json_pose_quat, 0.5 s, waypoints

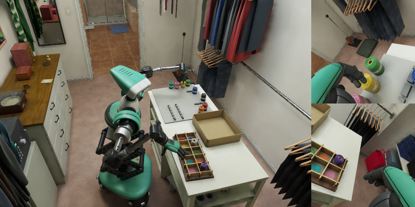R 377 -491 285, 0 0 -100, 100 0 0, 96, tips 15 -12 123, 21 106 124, 4 106 125, -13 107 122, -28 104 102. L 547 580 145, 0 0 -100, -26 -97 0, 59, tips 15 -10 124, 24 -84 125, 6 -84 125, -10 -41 66, -21 -39 59. Base. Camera 292 -1344 1293, -1 80 -60, 100 2 0
{"right": {"position": [0.377, -0.491, 0.285], "rotation": [0.000, -0.707, -0.707, 0.000], "gripper": 0.096, "thumb": [0.015, -0.012, 0.123], "index": [0.021, 0.106, 0.124], "middle": [0.004, 0.106, 0.125], "ring": [-0.013, 0.107, 0.122], "little": [-0.028, 0.104, 0.102]}, "left": {"position": [0.547, 0.580, 0.145], "rotation": [0.002, 0.992, -0.130, -0.001], "gripper": 0.059, "thumb": [0.015, -0.010, 0.124], "index": [0.024, -0.084, 0.125], "middle": [0.006, -0.084, 0.125], "ring": [-0.010, -0.041, 0.066], "little": [-0.021, -0.039, 0.059]}, "base": [0.000, 0.000, 0.000]}

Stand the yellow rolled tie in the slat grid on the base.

{"right": {"position": [0.378, -0.491, 0.285]}, "left": {"position": [0.551, 0.658, 0.113], "rotation": [0.000, 0.999, -0.046, 0.003], "ring": [-0.010, -0.041, 0.065]}}
